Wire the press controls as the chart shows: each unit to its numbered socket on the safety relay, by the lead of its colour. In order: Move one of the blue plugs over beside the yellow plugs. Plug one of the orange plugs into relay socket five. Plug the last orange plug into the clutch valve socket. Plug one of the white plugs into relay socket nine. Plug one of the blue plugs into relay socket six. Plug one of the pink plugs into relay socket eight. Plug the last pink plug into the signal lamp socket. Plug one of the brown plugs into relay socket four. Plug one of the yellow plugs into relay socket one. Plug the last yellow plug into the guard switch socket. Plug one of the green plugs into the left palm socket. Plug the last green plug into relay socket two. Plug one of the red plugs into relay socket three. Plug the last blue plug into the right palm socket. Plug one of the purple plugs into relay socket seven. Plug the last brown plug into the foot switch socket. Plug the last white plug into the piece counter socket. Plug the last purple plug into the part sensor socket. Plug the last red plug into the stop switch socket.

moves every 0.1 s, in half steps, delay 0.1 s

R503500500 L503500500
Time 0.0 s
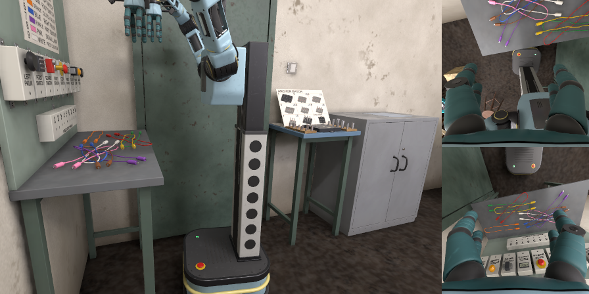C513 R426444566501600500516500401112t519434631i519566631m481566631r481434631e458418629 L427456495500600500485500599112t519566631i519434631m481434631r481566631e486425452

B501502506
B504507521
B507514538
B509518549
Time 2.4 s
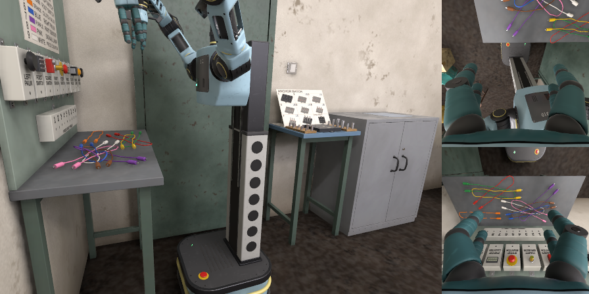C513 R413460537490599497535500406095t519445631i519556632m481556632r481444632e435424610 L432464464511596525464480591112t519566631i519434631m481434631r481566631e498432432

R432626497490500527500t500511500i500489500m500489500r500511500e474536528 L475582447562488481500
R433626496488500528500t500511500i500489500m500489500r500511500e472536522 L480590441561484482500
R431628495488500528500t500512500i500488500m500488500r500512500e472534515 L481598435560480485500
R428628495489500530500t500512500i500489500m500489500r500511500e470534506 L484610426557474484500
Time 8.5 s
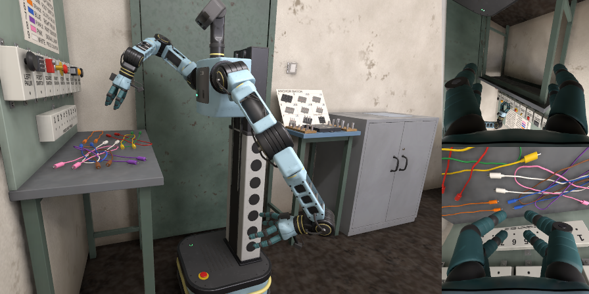C513 R384521533455589496512501401026t519479631i519521631m481521631r481479631e420448607 L540621456417539541461513409112t519566631i519434631m481434631r481566631e544536441

R439590472498562511500e453560399
R429594469500556510500e456576396
R421594465500552510500e461592403
R414590465501536509500e469598414
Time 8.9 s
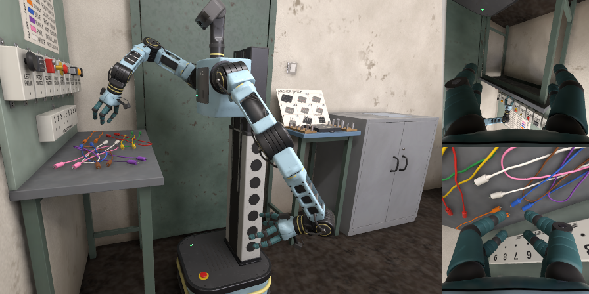C513 R373537528452587514472501404026t519479631i519521631m481521631r481479631e412457589 L540621456417539541461513409112t519566631i519434631m481434631r481566631e543536440

R415580467499520506500e481588428
R439554479e490560455
hold
hold
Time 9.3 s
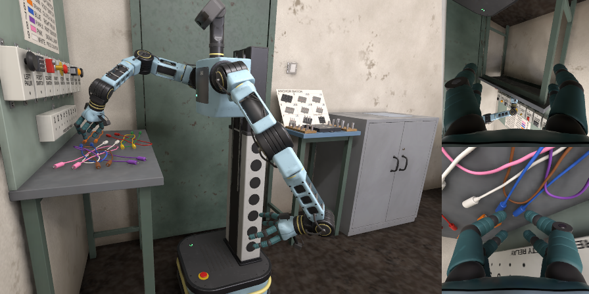C513 R359551522454585524456501410026t519479631i519521631m481521631r481479631e408472575 L540621456417539541461513409112t519566631i519434631m481434631r481566631e544536441

hold
hold
R486510508506500513500e499516491
R470520514513500525500e498530487
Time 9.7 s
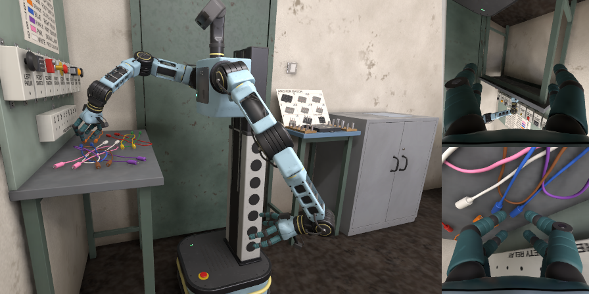C513 R358552522453585523457500410026t519479631i519521631m481521631r481479631e408473575 L540621456417539541461513409112t519566631i519434631m481434631r481566631e544536441

R461528518516502533500e497544482
R459528519514502534500e498546480
R469526515512500528500e498544484
R478524511509500520500e501536487
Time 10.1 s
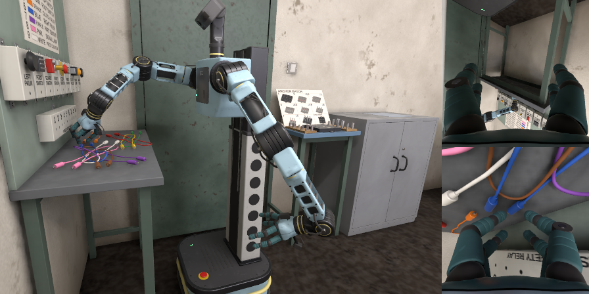C513 R352556524440574530456500410026t519479631i519521631m481521631r481479631e407480572 L540621456417539541461513409112t519566631i519434631m481434631r481566631e544536440

R490524507506500513500e500534493
R496522505e500528500
R500514503
R500506503
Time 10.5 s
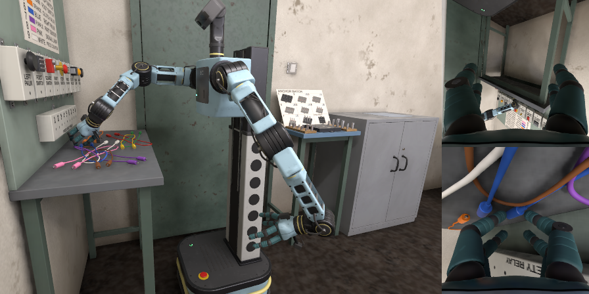C513 R349561526434567533456500410026t519479631i519521631m481521631r481479631e407486571 L540621456417539541461513409112t519566631i519434631m481434631r481566631e544536441

hold
hold
hold
hold
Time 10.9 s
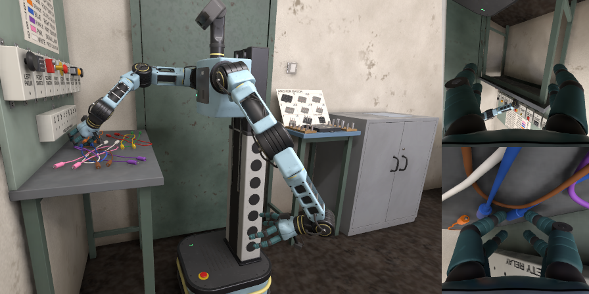C513 R348561526433566533456500410026t518479631i519521631m481521631r481479631e407487571 L540621456417539541461513409112t519566631i519434631m481434631r481566631e543536440

R501502502t500510500i500489500m500489500r500511500
R501500502t500509497i500486495m500485495r500515495
Rt500520491i500470486m500471486r500529486
Rt500525486i500462476m500464476r500536476
R501506504t500518492i500473486m500479488r500521488
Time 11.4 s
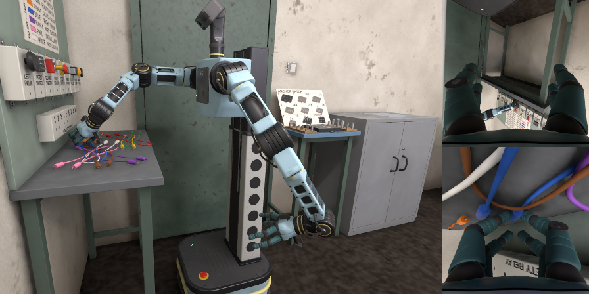C513 R348561525433567533456500410010t518487629i519513629m481507627r481493627e407487571 L540621456417539541461513409112t519566631i519434631m481434631r481566631e543536440

R502510503t500511496i500482492m500489495r500511495
R502516503t500510497i500485494m500492497r500508497
R502518503t501513495i500481491m500488494r500512494e498516501
R501520504t501516493i500477489m500484491r500516491e499522506
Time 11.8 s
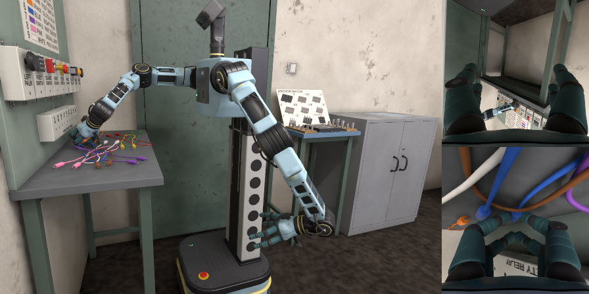C513 R349561525433566533455500411009t518487629i519512629m481506627r481494627e407488571 L540621456417539541461513409112t519566631i519434631m481434631r481566631e543536440

Rt501518491i500473485m500480488r500520488e498522504
R500522503t501520490i500470482m500478485r500522485
R500518503t501522488i500467478m500475482r500525482
R500506503
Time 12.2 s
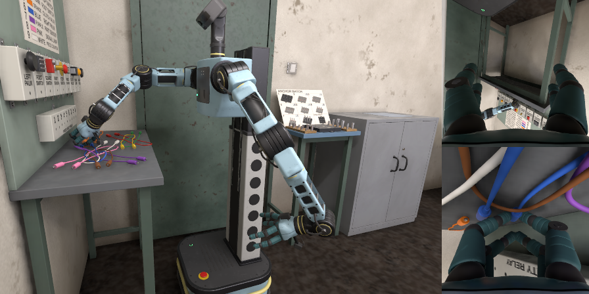C513 R349561525432566533455499411009t518488629i519512629m481505627r481495627e407489571 L540621456417539541461512409112t519566631i519434631m481434631r481566631e544536441

R504490502i500467479
R515474497
R531462488
R555460481500498500500t500517492i500474485m500482489r500518489
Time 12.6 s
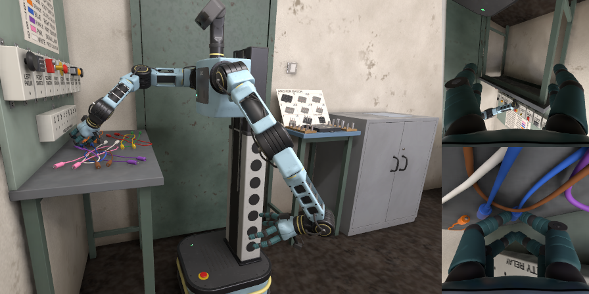C513 R349560525433567533456500410008t519488629i519512629m481505627r481495627e407488572 L540621456417539541461513409112t519566631i519434631m481434631r481566631e543536440

R573468475
R589480474500496500500t500519490i500470482m500478486r500522486
R599492474500494500500t500523488i500466478m500474482r500526482
R606498477500492500500e506490484
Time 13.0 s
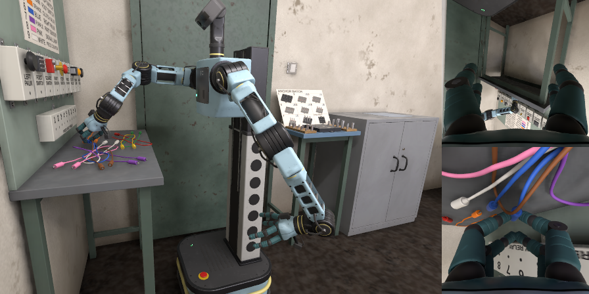C513 R361554521433567532457500410008t519488629i519512629m481505627r481495627e407484572 L540621456417539541461513409112t519566631i519434631m481434631r481566631e544536440

R609500477500492500500e508490477
R610500479500492500500e513486466
R609502477502492499500e517486458
R609502477502492499500
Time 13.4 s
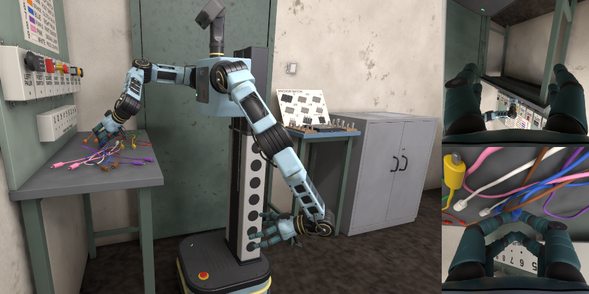C513 R379554516431566528462499407008t519488629i519512629m481505627r481495627e408482569 L540621456417539541461513409112t519566631i519434631m481434631r481566631e544536441

R609500477502492499500
R610500479499492498500
R605502479499492498500
R589506484500490500500
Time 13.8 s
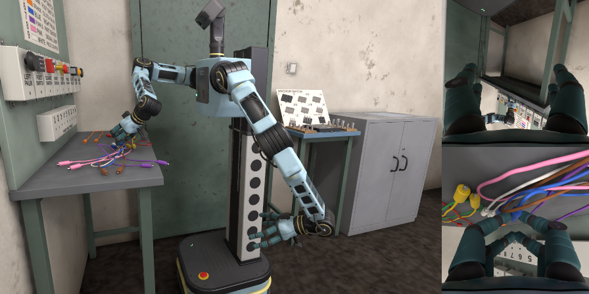C513 R399554512429566524467500405008t519488629i519512629m481505627r481495627e411481561 L540621456417539541461513409112t519566631i519434631m481434631r481566631e544536440

R564512487500490500500
R525520497500492500500t500518492i500473485m500481489r500519489
R492528506502494499500t500512495i500481491m500489494r500511494
R481532508t500509497i500485494m500493497r500507497e496506505
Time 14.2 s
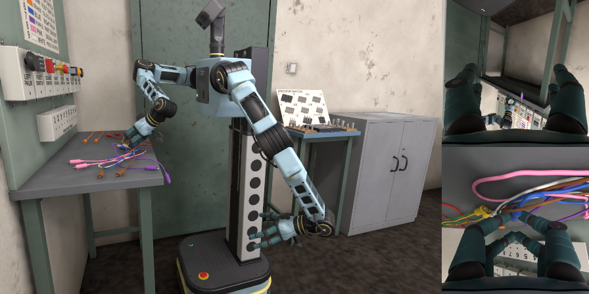C513 R411555509428566520473500404008t519488629i519512629m481505627r481495627e414484556 L540621456417539541461513409112t519566631i519434631m481434631r481566631e543536440

R486530505499498498500t500510497e502506496
R497520502m500492496r500508496e502506496
R500514503t500513495i500480491m500487494r500513494
Rt501516493i500476488m500484491r500516491
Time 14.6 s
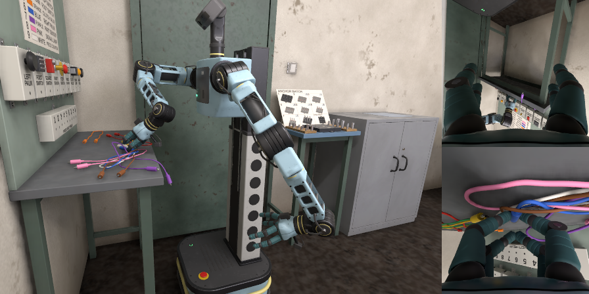C513 R409560510428566519474500403009t518487630i519513630m481506627r481494627e414485556 L540621456417539541461512409112t519566631i519434631m481434631r481566631e543536440

Rt501518491i500472484m500480488r500520488
Rt501520490i500469481m500477485r500523485
Rt501522488i500466478m500474482r500526482
Rt501523488i500464477m500473481r500527481
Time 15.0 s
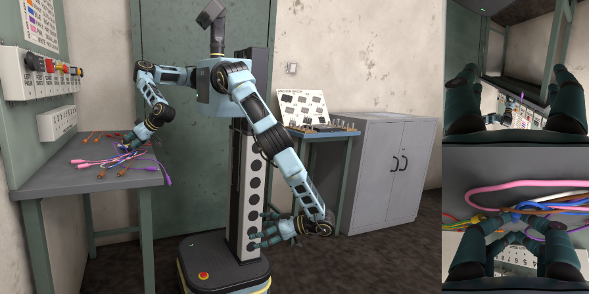C513 R409560510428567519474500403008t517488629i519513630m481505627r481495627e414485556 L540621456417539541461512409112t519566631i519434631m481434631r481566631e543536440

Rt501522488i500465477m500474481r500526481
R497508502t501516493i500473485m500482489r500518489
Rt501502499i500492496m500500499r500500499
Rt501492502i500507501m500514503r500486503
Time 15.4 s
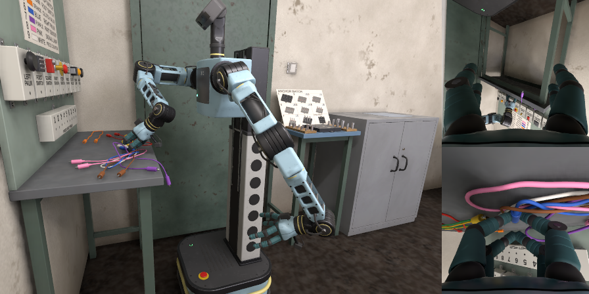C513 R409560510428567519475500403008t517489629i519513630m481505627r481495627e414485556 L540621456417539541461512409112t519566631i519434631m481434631r481566631e543536440

Rt501490502i500509501m500516503r500484503
Rt501489503i500510502r500486503
Rt501488503i500510502m500508502
Rt502487503i500511503m500503501r500497501
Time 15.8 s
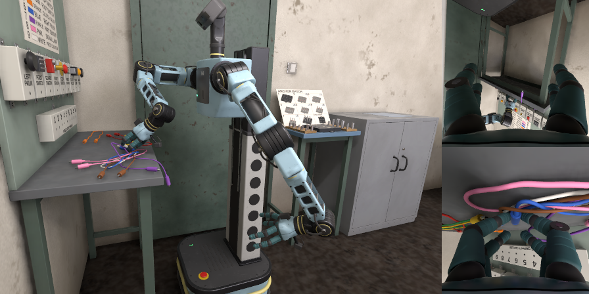C513 R408560510428567519474500403012t517486629i519515629m481518630r481482630e414485556 L540621456417539541461513409112t519566631i519434631m481434631r481566631e543536440

Rt502486504i500513503
Rt502485503i500514503
R501504504499500498500t503484504i500515503
R502484503496500488500t503482504i500516503
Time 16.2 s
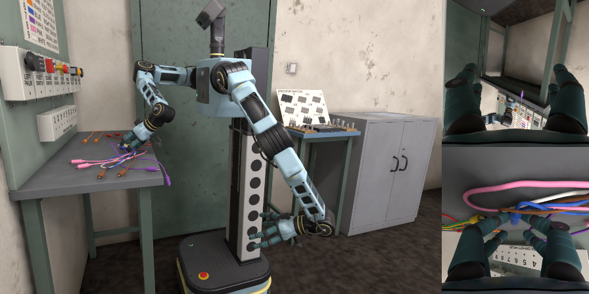C513 R408560509428567519474500403014t518485629i519515629m481521631r481479631e414485556 L540621456417539541461513409112t519566631i519434631m481434631r481566631e543536440

R508462501494500475500t503482504i500516503 L500498503
R511442502490500465500t502487502i500502501
R513436501490500465500t500496500i500494499
R510452500493500476500t499504499i500491499
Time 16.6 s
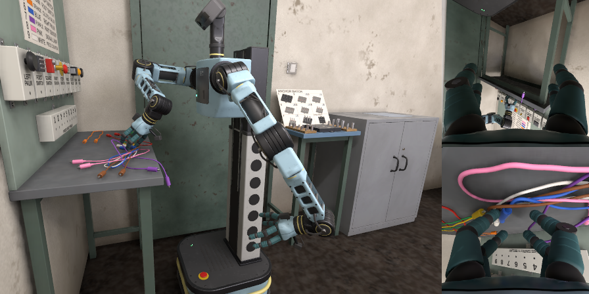C513 R410555509437576517475500403046t521468633i519530632m481521631r481479631e411482562 L540621456417539541461513409112t519566631i519434631m481434631r481566631e543536440

Rt498510498
Rt498511498
hold
hold
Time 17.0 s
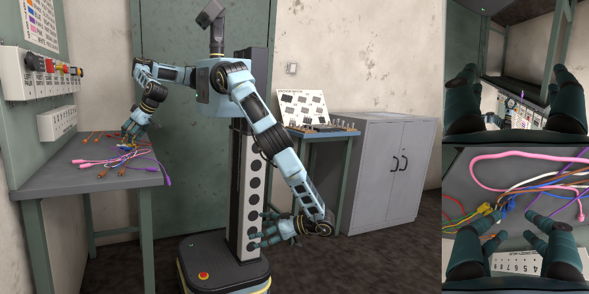C513 R411549509446583514475500403031t519475631i519522631m481521631r481479631e409480567 L540621456417539541461513409112t519566631i519434631m481434631r481566631e543536440

hold
hold
hold
hold
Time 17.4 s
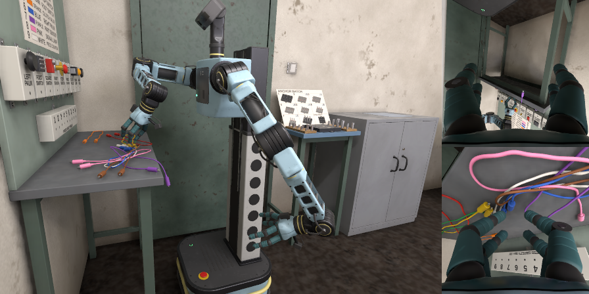C513 R411549509445583514475500403027t518478631i519521631m481521631r481479631e409480567 L540621456417539541461513409112t519566631i519434631m481434631r481566631e543536440

hold
hold
hold
hold
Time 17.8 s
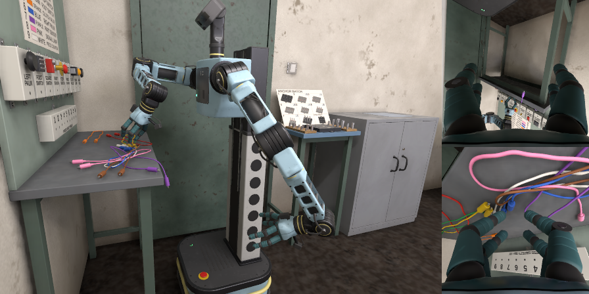C513 R411549509445583514475500403027t518478631i519521631m481521631r481479631e409480567 L540621456417539541461513409112t519566631i519434631m481434631r481566631e543536440

hold
hold
hold
hold
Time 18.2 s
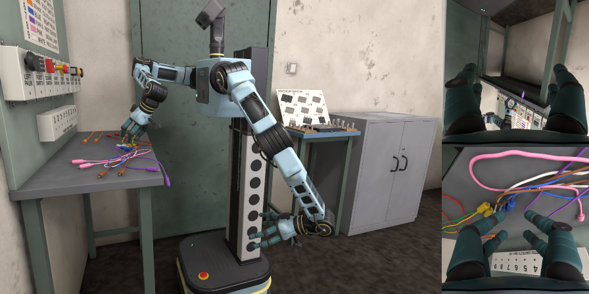C513 R411549509445583514475500403027t518478631i519521631m481521631r481479631e409480567 L540621456417539541461513409112t519566631i519434631m481434631r481566631e543536440

hold
hold
hold
R498452501498480487500
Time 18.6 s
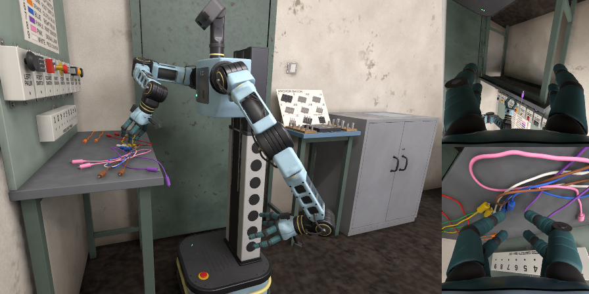C513 R411549509445583514475500403027t518478631i519521631m481521631r481479631e409480567 L540621456417539541461513409112t519566631i519434631m481434631r481566631e543536440

R491406504496456473500
R475390523496438463500
R452404546499430464500e485472645
R428440571503428466500e495492656
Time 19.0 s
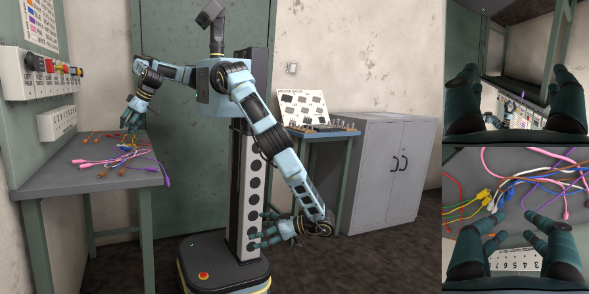C513 R409538509455589503496501400027t518478631i519521631m481521631r481479631e407474579 L540621456417539541461513409112t519566631i519434631m481434631r481566631e543536440

R413472588505430472500
R406494599505434482500
R405500601503436493500
R405502604502436499500
